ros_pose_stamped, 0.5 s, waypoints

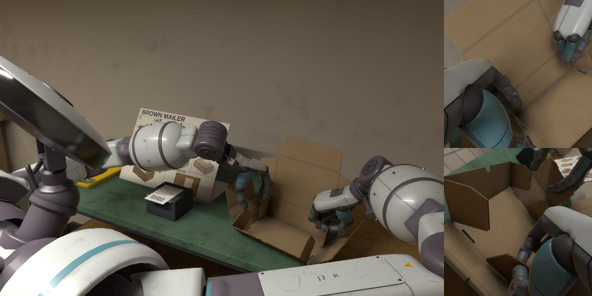R 827 -272 893, 28 3 -96, -9 100 0, 0, tips 25 46 132, 28 64 135, 9 56 79. L 757 -57 954, 11 -9 -99, -93 33 -13, 52, tips 21 -22 153, 30 -94 154, 6 -94 154. Base. Camera -108 -528 1470, 77 53 -34, 58 -82 3
right_pose: {position: {x: 0.8268, y: -0.2719, z: 0.8935}, orientation: {x: -0.045, y: 0.989, z: 0.009, w: 0.142}}
right_gripper: {position: 0.0000}
right_thumb: {thumb_x: 0.0246, thumb_y: 0.0457, thumb_z: 0.1325}
right_index: {index_x: 0.0280, index_y: 0.0644, index_z: 0.1349}
right_middle: {middle_x: 0.0086, middle_y: 0.0562, middle_z: 0.0785}
left_pose: {position: {x: 0.7569, y: -0.0574, z: 0.9538}, orientation: {x: -0.573, y: 0.817, z: -0.068, w: 0.020}}
left_gripper: {position: 0.0519}
left_thumb: {thumb_x: 0.0213, thumb_y: -0.0218, thumb_z: 0.1530}
left_index: {index_x: 0.0296, index_y: -0.0940, index_z: 0.1544}
left_middle: {middle_x: 0.0057, middle_y: -0.0942, middle_z: 0.1544}
base: {forward: 0.0000, left: 0.0000, turn_left: 0.000}

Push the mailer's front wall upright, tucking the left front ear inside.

right_pose: {position: {x: 0.8276, y: -0.2721, z: 0.8885}, orientation: {x: -0.045, y: 0.989, z: 0.008, w: 0.141}}
right_thumb: {thumb_x: 0.0263, thumb_y: 0.0549, thumb_z: 0.1293}
right_index: {index_x: 0.0302, index_y: 0.0540, index_z: 0.1288}
right_middle: {middle_x: 0.0086, middle_y: 0.0563, middle_z: 0.0786}
left_pose: {position: {x: 0.7267, y: -0.0541, z: 0.9426}, orientation: {x: -0.569, y: 0.819, z: -0.068, w: 0.020}}
left_gripper: {position: 0.0517}
left_thumb: {thumb_x: 0.0212, thumb_y: -0.0217, thumb_z: 0.1530}
left_index: {index_x: 0.0295, index_y: -0.0935, index_z: 0.1544}
left_middle: {middle_x: 0.0057, middle_y: -0.0938, middle_z: 0.1544}
